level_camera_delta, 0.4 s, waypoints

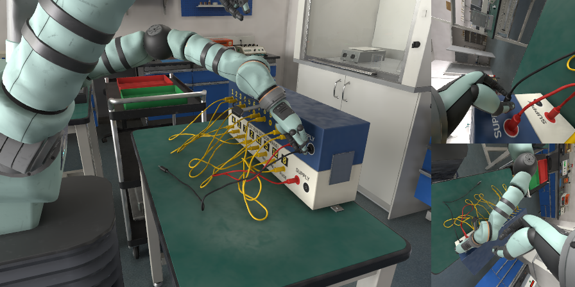R 54 6 691, 56 81 -21, -31 43 85, 9, tips 13 24 104, 13 54 105, 6 37 62. L 193 298 667, 47 87 14, -35 4 93, 10, tips 14 -25 105, 13 -56 105, 6 -38 54. Base. Camera 458, 0 39 92, 100 1 0

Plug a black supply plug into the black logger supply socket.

R500500500500500500501t500500500i500500500m500500500 L489501494502489495503t499502500i500500500m500501507 B500500500
